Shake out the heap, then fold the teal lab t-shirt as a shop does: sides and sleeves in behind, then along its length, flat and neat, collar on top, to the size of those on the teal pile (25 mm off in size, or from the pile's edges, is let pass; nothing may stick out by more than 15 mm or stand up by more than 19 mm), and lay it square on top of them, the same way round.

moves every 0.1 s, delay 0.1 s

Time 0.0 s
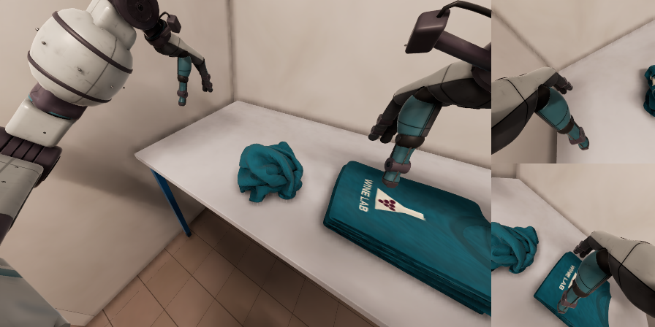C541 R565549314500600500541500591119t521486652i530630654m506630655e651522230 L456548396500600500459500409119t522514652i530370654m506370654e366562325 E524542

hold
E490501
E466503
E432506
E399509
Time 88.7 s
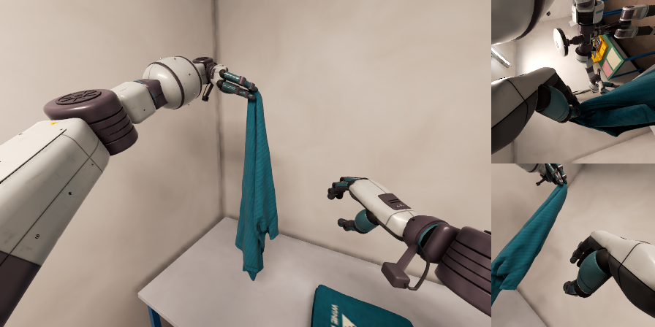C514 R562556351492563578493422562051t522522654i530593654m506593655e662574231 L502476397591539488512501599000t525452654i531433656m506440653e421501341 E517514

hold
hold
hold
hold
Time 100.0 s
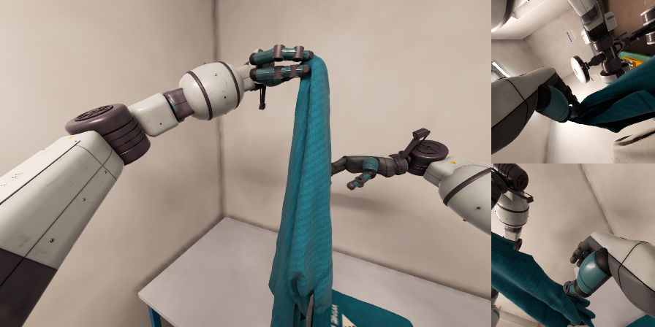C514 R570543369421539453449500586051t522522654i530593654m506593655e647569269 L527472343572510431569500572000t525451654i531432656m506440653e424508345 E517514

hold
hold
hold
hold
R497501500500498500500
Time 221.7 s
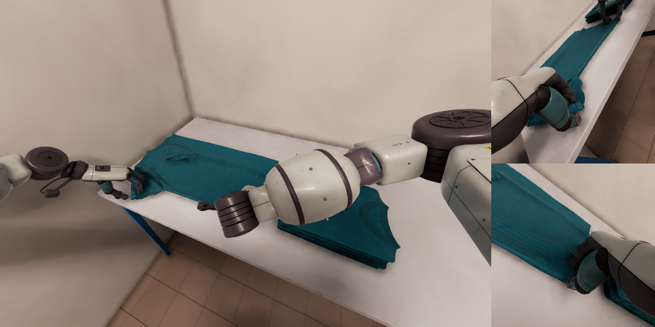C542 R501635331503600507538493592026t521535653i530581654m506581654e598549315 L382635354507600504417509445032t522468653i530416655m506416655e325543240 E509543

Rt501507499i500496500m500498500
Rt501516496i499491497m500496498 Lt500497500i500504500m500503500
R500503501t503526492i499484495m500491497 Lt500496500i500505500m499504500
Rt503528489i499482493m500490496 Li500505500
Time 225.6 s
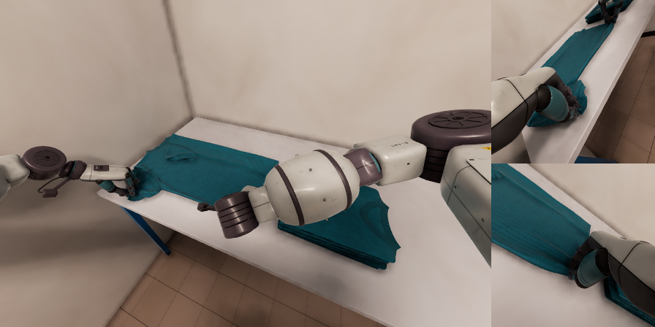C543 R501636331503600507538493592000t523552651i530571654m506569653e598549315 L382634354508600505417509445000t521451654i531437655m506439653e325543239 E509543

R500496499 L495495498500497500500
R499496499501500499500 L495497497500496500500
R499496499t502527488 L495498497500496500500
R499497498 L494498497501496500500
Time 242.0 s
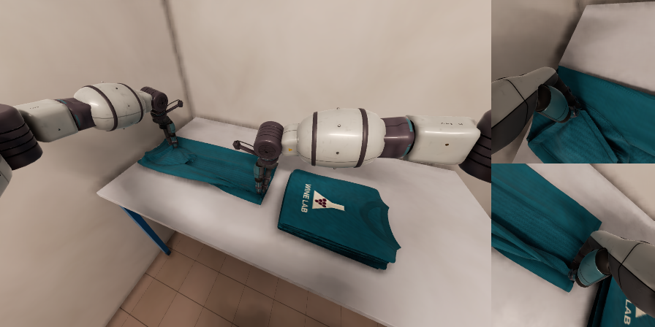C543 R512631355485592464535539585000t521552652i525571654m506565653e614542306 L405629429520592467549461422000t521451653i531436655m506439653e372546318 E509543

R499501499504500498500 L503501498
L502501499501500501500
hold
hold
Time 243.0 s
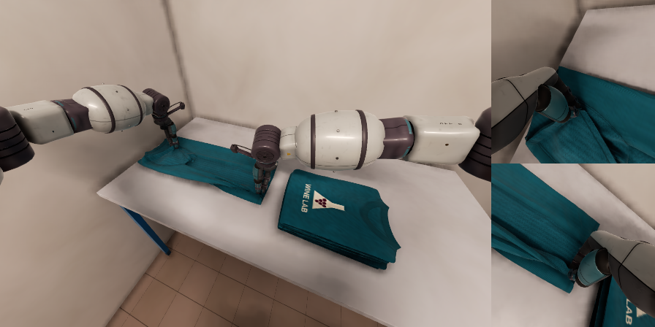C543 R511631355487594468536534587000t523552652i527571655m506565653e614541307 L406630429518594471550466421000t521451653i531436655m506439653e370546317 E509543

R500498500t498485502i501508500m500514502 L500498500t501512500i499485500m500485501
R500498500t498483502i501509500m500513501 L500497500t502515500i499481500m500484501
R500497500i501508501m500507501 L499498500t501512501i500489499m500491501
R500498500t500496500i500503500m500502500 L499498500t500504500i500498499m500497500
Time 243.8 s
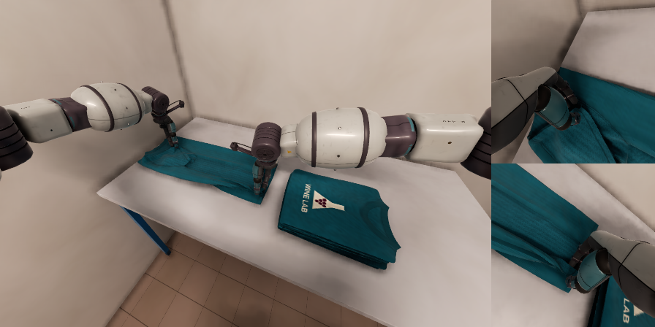C543 R511629355487594468536534587023t521536653i530579654m506580655e614540306 L405628429518594471550466421023t522464653i530420654m506421654e370545317 E509543

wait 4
R499498499501500500500 L500498500501501500500
R499497499502500499500 L501497500502503501500
R499495498503500499500 L501495499502505501500e496494497
R499494498504500498500 L501494498503506501500
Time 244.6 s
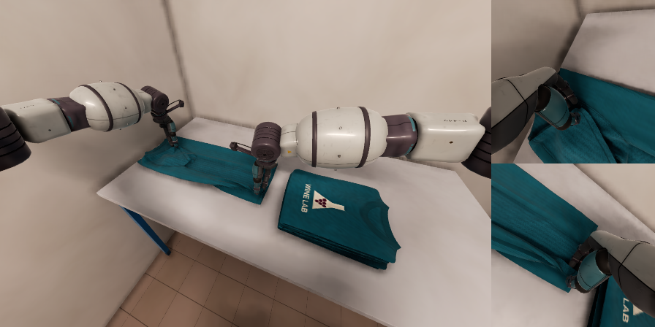C543 R511628355488594469536533587022t521537653i530579654m506579655e614540306 L405627429517594472549467419023t522464653i530421654m506421654e369545316 E509543

R499492497506500498500 L500492499504507501500
R498491497506500498500 L501492498504507502500
R498491497506500498500 L501492498504508502500
R498491497506500497500e497490502 L502492498504508502500
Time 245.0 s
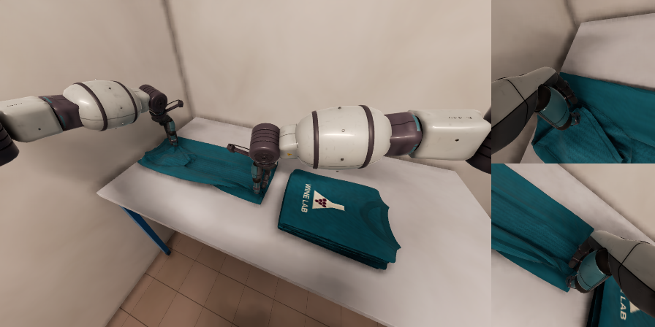C543 R511625354490597477537526590022t521537653i530579654m506579655e614538307 L406624429512596475542472414023t522464653i530421654m506421654e366542314 E509543

R498493497505500497500e497490502 L500492499504507501500
R498493497504500498500 L501493499504506501500
R499495498503500499500 L501494499503505501500
R500497498503500499500 L501497499502504501500
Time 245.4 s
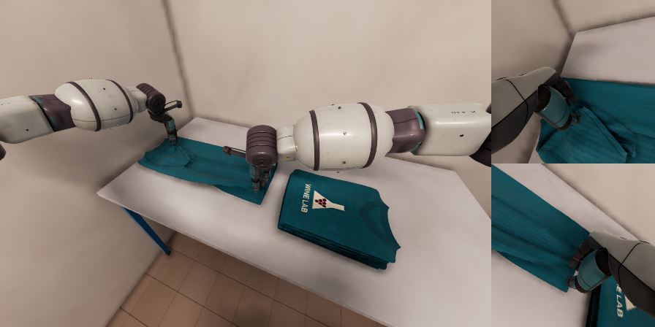C543 R510622353493598484537518591022t521537653i530579654m506579655e612534307 L406621428508598480533478408023t522464653i530421654m506421654e363541311 E509543

R500498499
hold
hold
hold
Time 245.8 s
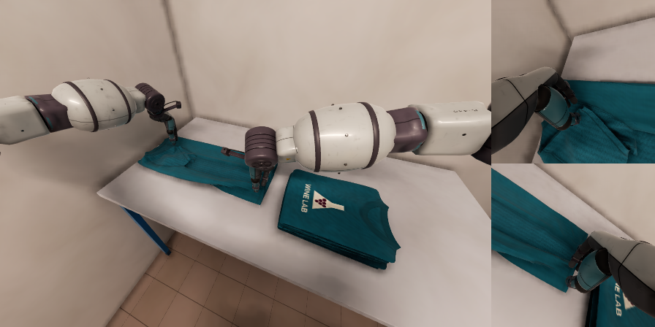C543 R510621353494599487537515592022t521537653i530579654m506579655e612534307 L406620428506598481530480407023t522464653i530421654m506421654e362541310 E509543

R500502500501500499500 L497499495501501500500
R500503500502500499500 L493497488502501501500
R499504499503500499500 L487496480504501501500
R498504499504500498500 L484495475505502501500
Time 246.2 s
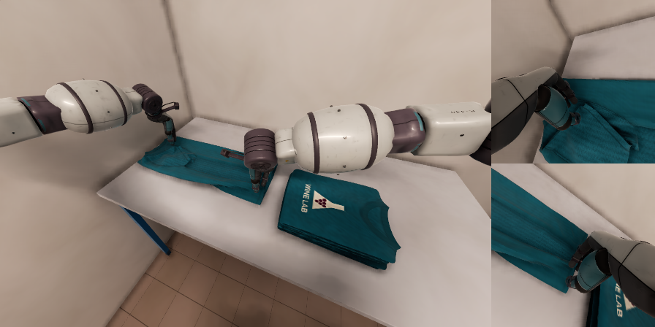C543 R510622353495599488538513592022t521537653i530579654m506579655e612534307 L404620425505598483529483406023t522464653i530421654m506421654e360541308 E509543

R498506498505500497500 L481494470505503501500e471496467
R498507498506500497500 L479494468506503501500e470496463
R499507499506500497500 L478497466506503501500
R499507499506500497500 L479501465505503501500
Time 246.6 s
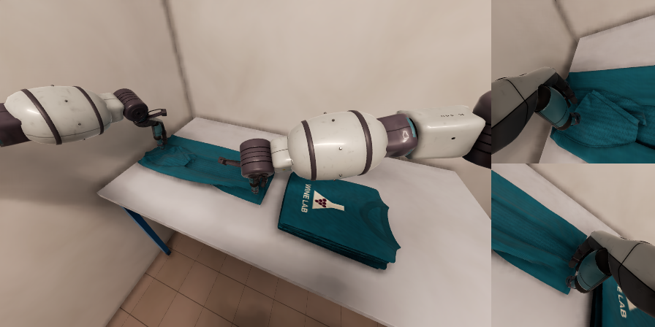C543 R510625353498600496538505592022t521537653i530579654m506579655e610535309 L396618413502600492526492404023t522464653i530421654m506421654e348540295 E509543

R499506500506500498500 L481502468504503501500
R499506499505500498500 L483503472503503501500
R499504499504500498500 L487503479503502501500
R499503499503500498500 L490502485502502500500
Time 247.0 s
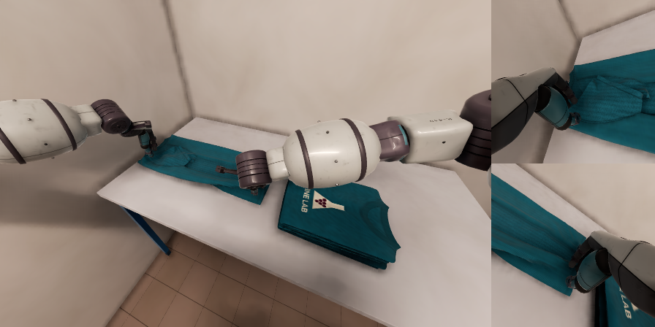C543 R509627353501600503538496592022t521537653i530579654m506579655e607537310 L388618401500600498522498402023t522464653i530421654m506421654e338541279 E509543

R500503500 L495501492501501500500
L498500497
hold
hold
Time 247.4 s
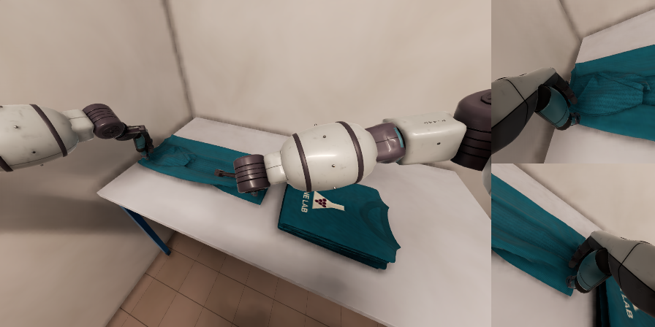C543 R509628353503600505538494592022t521537653i530579654m506579655e606537311 L386619398500600500521500402023t522464653i530421654m506421654e335542273 E509543

L499502501
R500501500 L497505501
R500502500 L496508501
R500504500 L495510501
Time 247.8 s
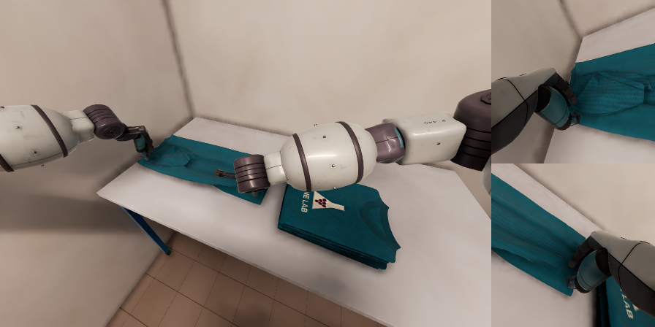C543 R509628353503600505538494592022t521537653i530579654m506579655e606537311 L386620398500600500521500402023t522464653i530421654m506421654e335542274 E509543

R500504500 L495512503
R500504500 L495513506
R500504500 L495513508
R500504500 L495512509e504500508
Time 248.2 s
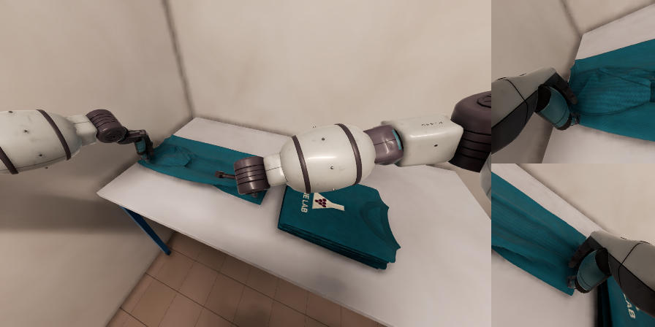C543 R509630353503600505538494592022t521537653i530579654m506579655e606538311 L384625400500600500521500402023t522464653i530421654m506421654e336543275 E509543

R500504500501500501500 L496512509e504499508
R500504500 L496511510500500500500
R500504500 L497511509
R500503501 L496509508
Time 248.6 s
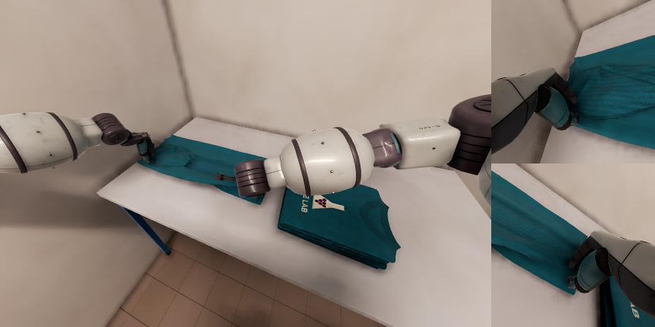C543 R509632353502600506538494592022t521537653i530579654m506579655e606540311 L382630404500600499521499402023t522464653i530421654m506421654e337543278 E509543

R500503500 L497508506t500498500i500501500m500501500
L498506505t500493498i500504499m500502499
Lt501488497i500507498m500504499
Lt501491498
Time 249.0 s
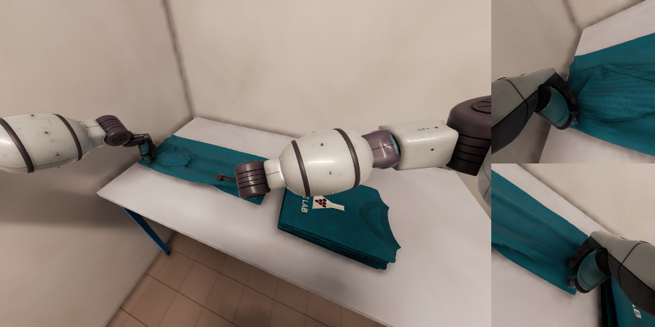C543 R509633353502600506538494592022t521537653i530579654m506579655e606540311 L381633406500600499521499402017t522460652i530423654m506422654e339544280 E509543

Lt500496500i500502500
Lt500501501
Lt499503501i500499501
Lt499503501i500499501m500500501
Lt499503501
Lt500503501
Lm500501500
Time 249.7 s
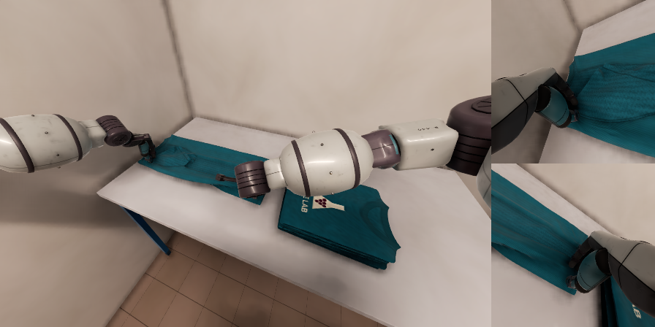C543 R509633353502600506538494592022t521537653i530579654m506579655e606540311 L381633406500600500521500402013t522458652i530425654m506425654e339544281 E509543

hold
Li500499500
R500501500 L500501500
R500502500 L500502500t500501500
R500502500 L500503500
R500502500 L500503500
R500502500 L500503500
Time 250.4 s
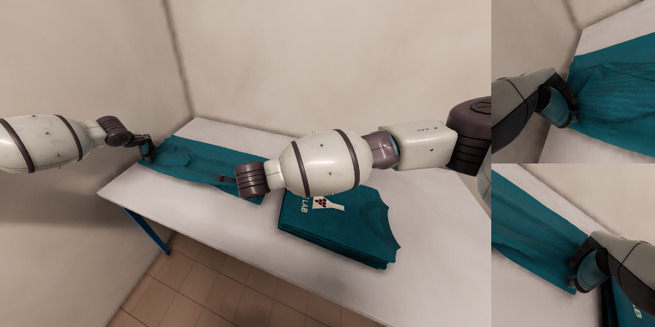C543 R509633353502600506538494592022t521537653i530579654m506579655e606541311 L381633406500600500521500402014t522459653i530425654m506425654e339544281 E509543

R500503500
L500502500
R500502500 L500503500
R500502500
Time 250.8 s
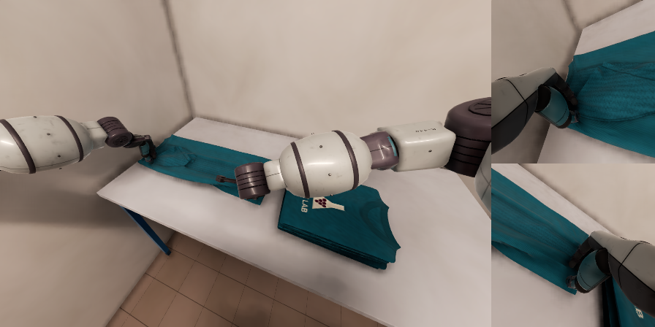C543 R509634353502600506538494592022t521537653i530579654m506579655e606541311 L381634406500600500521500402014t522459652i530425654m506425654e339545281 E509543

hold
Lt500501501
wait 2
R501501500
R503501500
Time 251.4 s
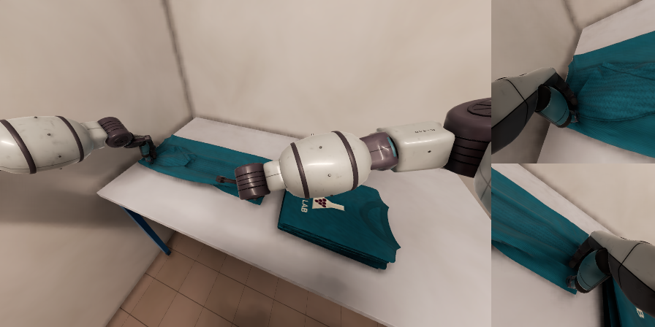C543 R509634353502600506538494592022t521537653i530579654m506579655e606541311 L381634406500600500521500402013t522459653i530425654m506426654e339545281 E509543

R504502499
R505502498
R505502498
R505501499 L500503500
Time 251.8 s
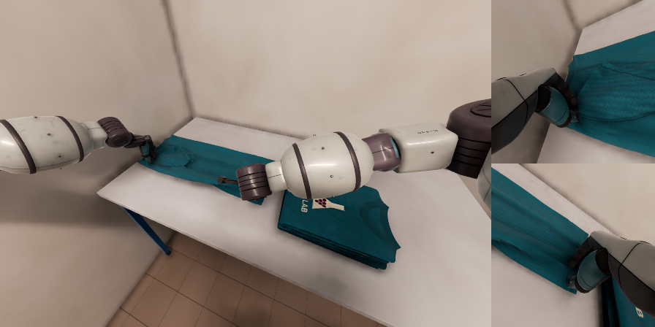C543 R511635352502600506538494592022t521537653i530579654m506579655e607542311 L381634406500600500521500402013t522459653i530425654m506426654e339545281 E509543

R504502499
R504502498m499500500
R503502498
hold
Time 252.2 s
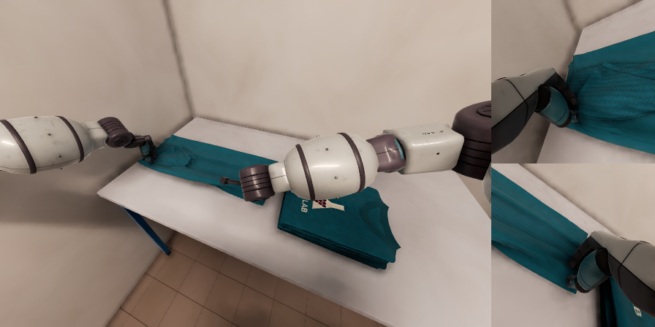C542 R512635352502600506538494592022t522537653i530579654m506579654e609541310 L381634407500600500521500402013t522459653i530425654m506426654e339545281 E509543

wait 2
Rt499499501
Ri500501501m501500500
R502502500
R503502499t499498500
R504503498t498498500
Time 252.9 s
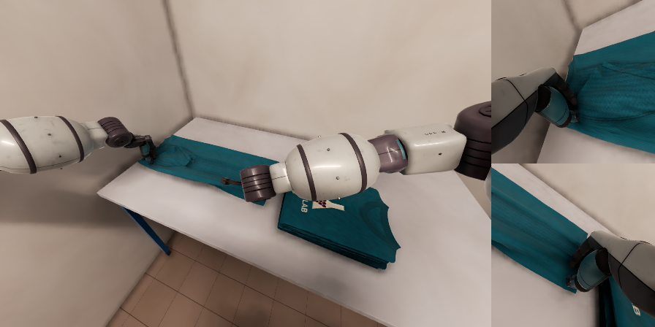C542 R513635352502600506538494592021t522538654i530580655m506579654e609541310 L381634407500600500521500402013t522459653i530425654m506426654e339545281 E509543

R504503498i500500499
R505502498t498498500 L499503500
R505503498t498497500
R504503498m500501500
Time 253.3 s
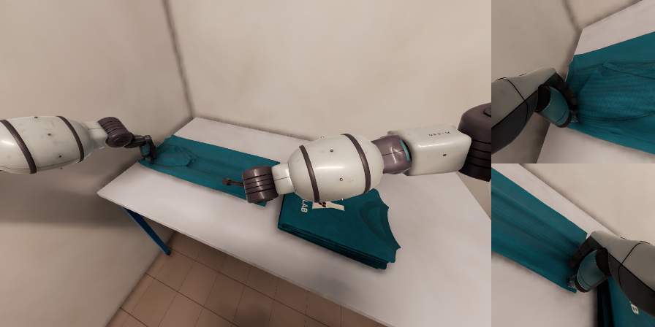C542 R514635351502600506538494592021t522537653i530579654m506579654e611541309 L381634407500600500521500402013t522459653i530425654m506426654e339545281 E509543

R504502497 L500504500
Rt497498500m499501500
hold
hold
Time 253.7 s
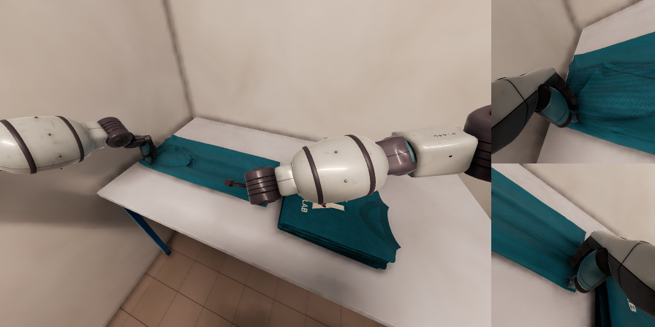C542 R516635350502600506538494592023t522537653i530579654m506580654e612541308 L381634407500600500521500402013t522459653i530425654m506426654e339545281 E509543

Rt499500500
Rt500504499i500498499m500499500
Rt500508498i500496499m501498499
R498502502i500496499 L499503500
R496501503 L499502500
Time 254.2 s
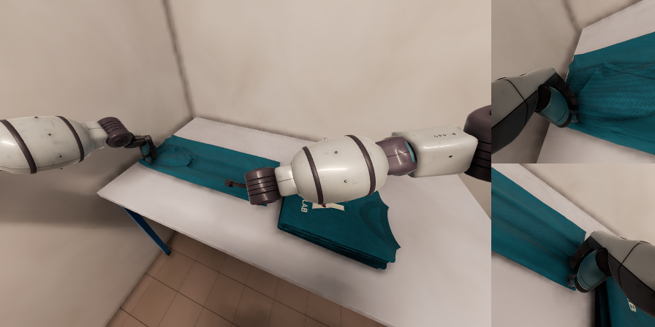C542 R516635350502600506538494592016t523542652i530577653m506578653e612541308 L381634407500600500521500402013t522459653i530425654m506426654e339545281 E509543

R494499504
R494499503 L499501500
R494499503t500500501
R495499503t500499501i500500501m500500501
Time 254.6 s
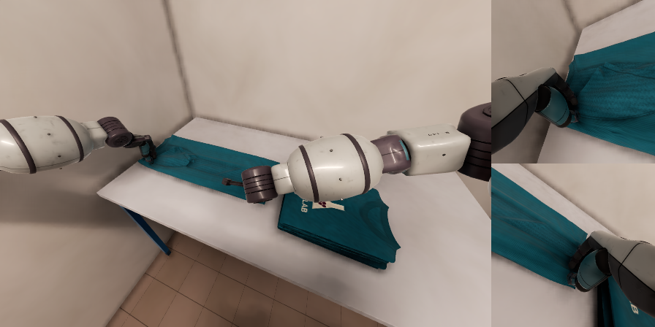C543 R514635351502600506538494592012t522544651i530575653m506578653e610541309 L381634406500600500521500402014t522459653i530425654m506426654e339545281 E509543

Rt500498501i500501501 L500501500
R499500501
Rm500499500
Rt500498500
hold
R499499500i500501500 L499500500
R499494501t500497501i500503501m500502501 L499495500t499503500i500498501m500497501
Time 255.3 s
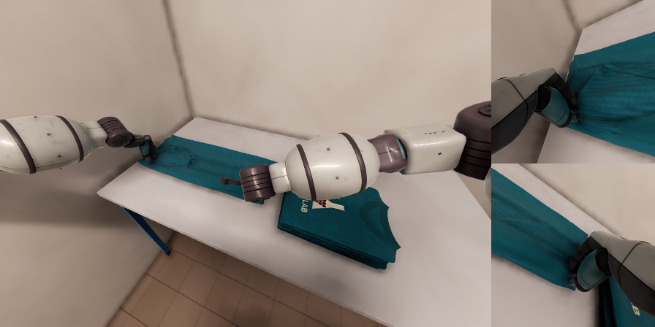C543 R513634351502600506538494592015t522541652i530576654m506577654e609541310 L381634406500600500521500402014t522459653i530425654m506426654e339545281 E509543

R499487501t500494501i500505501m499505501 L500488500t499506500i500494501m500493501
R499478501t500492501i500506500m499506500 L500480500t499507500i500493500m500492500
R499473503499499500500 L502476500500501500500i500494500m500494500
R502471509497495501500m500502500 L509474499498505500500t500503500
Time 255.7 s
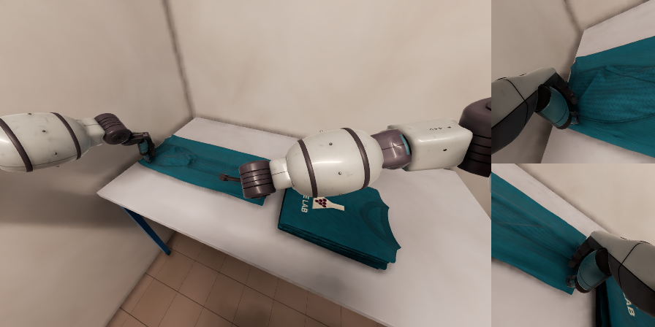C543 R512630351502600506538494592024t522536653i530581655m506581654e609539309 L381630406500600500521500402024t521464653i530420655m506420655e338544280 E509543

R506474514494491501500 L515476497496509500500
R508473517493489502500 L518476497496511500500
R508474517493489502500 L518478497496510499500
R507476516494490502500 L517479497496510499500
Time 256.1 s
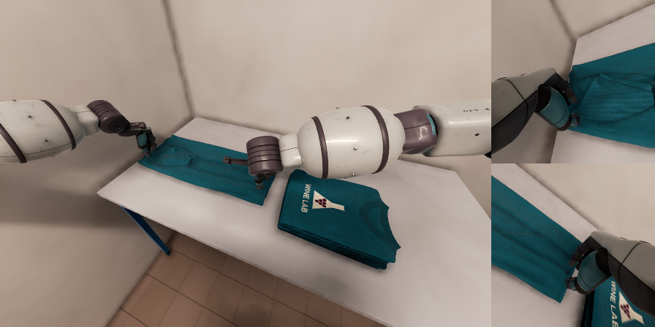C543 R514618356501600499528500596030t522533653i530583654m506583654e615530305 L386619405500600496511496401030t521467653i530417655m506417655e338542279 E509543

R506479514495491502500 L515482497496509499500e503492506
R504484511496493502500e509488492 L512486498497507500500
R504488508497495501500 L508490499498505500500
R502493505 L504495499
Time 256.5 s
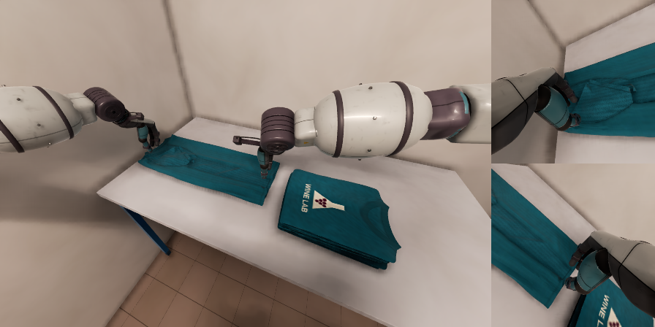C543 R516609361499600492515509598030t522533653i530583654m506583654e620525301 L392611404500600491498491400030t521467653i530417655m506417655e339539281 E509543

hold
R499500500
hold
L500500500499500500500
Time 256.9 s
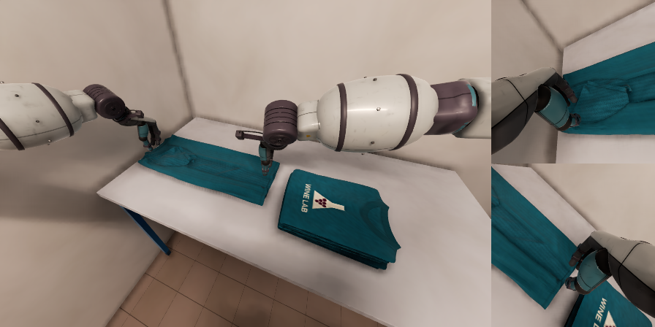C543 R517608362499600490513510599030t522533653i530583654m506583654e620523301 L393610403499600490496490401030t521467653i530417655m506417655e339538281 E509543

L500501499499501500500
L500503498498502500500
L500506497497503500500
L500507496495504500500
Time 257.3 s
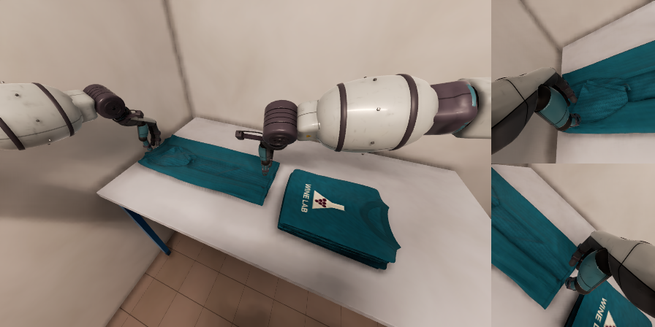C543 R517608362499600490513510599030t522533653i530583654m506583654e620523301 L393611403499599489495489401030t521467653i530417655m506417655e339538282 E509543

L500508495495504501500
L500509494494505501500
L500510493494505501500
L500509494494505501500
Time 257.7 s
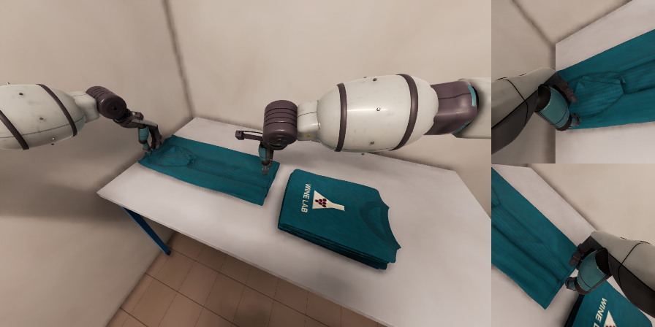C543 R517608362499600490513510599030t522533653i530583654m506583654e620523301 L393614400497598482489482402030t521467653i530417655m506417655e340539283 E509543

L501509494494505501500
L501510493494505500500
L500510493494505500500
L500510495495504501500
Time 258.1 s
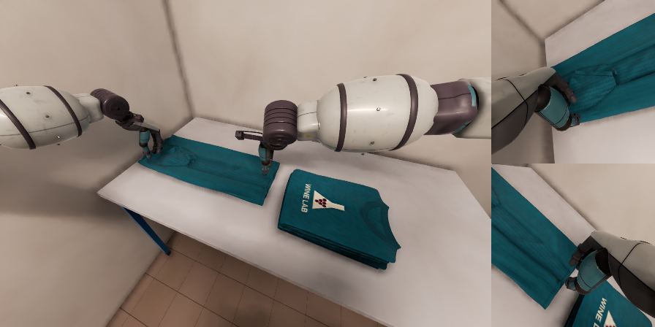C543 R517608362499600490513510599030t522533653i530583654m506583654e620523301 L393618397495596474482473405030t521467653i530417655m506417655e342540285 E509543

L502513500496503501500
L503517504
L504520507
L504519509
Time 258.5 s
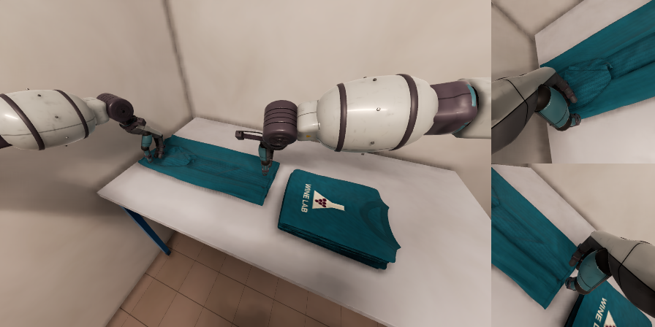C543 R517608362499600490513510599030t522533653i530583654m506583654e620523301 L394623397493595469478468408030t521467653i530417655m506417655e344541289 E509543

L506513513e510501514
L507507516
L509502519
L509502520
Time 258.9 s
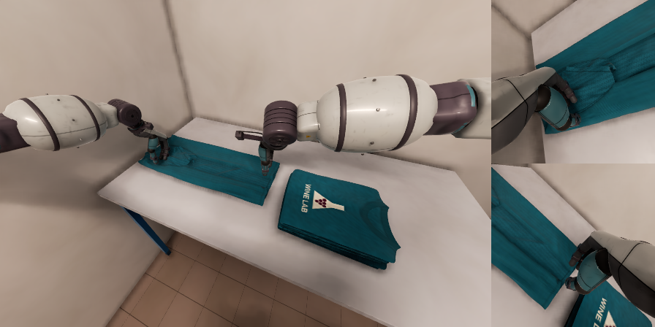C543 R517608363499600490513510599030t522533653i530583654m506583654e620523301 L396629402493595469478468408030t521467653i530417655m506417655e348542294 E509543

L509500521
L508501520
L508500518
L507500516
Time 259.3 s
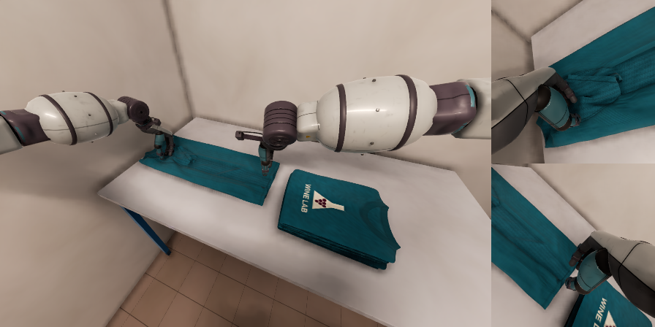C543 R517608362499600490513510599030t522533653i530583654m506583654e620523301 L399630410493595468478468408030t521467653i530417655m506417655e354544301 E509543

L506500513e510498511
L504501509
L502500505
hold
